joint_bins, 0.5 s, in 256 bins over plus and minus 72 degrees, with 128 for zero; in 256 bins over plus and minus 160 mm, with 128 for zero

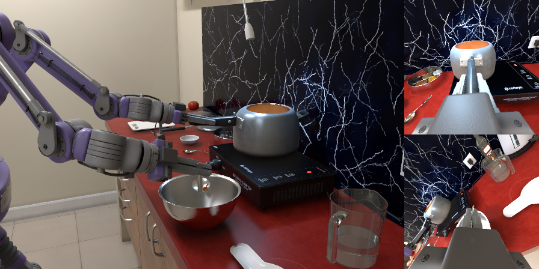R joints 48 31 129 70 57 -25, 547 -533 203, 92 13 -37, -22 -61 -76, 2. L joints -32 42 122 -72 33 75, 712 -142 208, 96 0 -26, 0 -100 0, 26. Torso joints 318. Camera 259 -1298 534, 33 90 -29, 94 -35 -2

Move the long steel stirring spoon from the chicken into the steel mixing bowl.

128 133 134 128 128 128 0 128 128 128 128 128 128 1 128
